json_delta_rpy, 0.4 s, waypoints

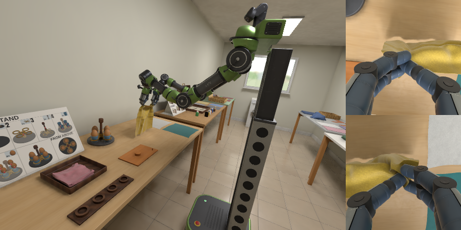R 744 -65 1082, 24 0 -97, 0 -100 0, 0, tips 0 -5 145, 12 5 148, -12 6 146. L 737 108 1104, 24 0 -97, 1 -100 0, 0, tips 0 4 144, 12 1 146, -12 -5 146. Base. Camera 26 1184 1381, 37 -89 -26, -91 -41 11

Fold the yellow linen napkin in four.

{"right": {"position": {"x": -10.1, "y": 13.4, "z": -24.8}, "rotation": {"roll": 0.0, "pitch": -0.1, "yaw": 0.0}, "thumb": {"thumb_x": 0.0, "thumb_y": 24.6, "thumb_z": -14.3}, "index": {"index_x": 0.0, "index_y": -22.1, "index_z": -11.6}, "middle": {"middle_x": 0.0, "middle_y": -18.7, "middle_z": -9.3}}, "left": {"position": {"x": -22.6, "y": 20.7, "z": -8.7}, "rotation": {"roll": -0.1, "pitch": 0.0, "yaw": 0.0}, "thumb": {"thumb_x": 0.0, "thumb_y": -21.1, "thumb_z": -12.5}, "index": {"index_x": 0.0, "index_y": 15.8, "index_z": -9.2}, "middle": {"middle_x": 0.0, "middle_y": 18.3, "middle_z": -9.3}}, "base": {"forward": 0.0, "left": -0.1, "turn_left": 0.0}}
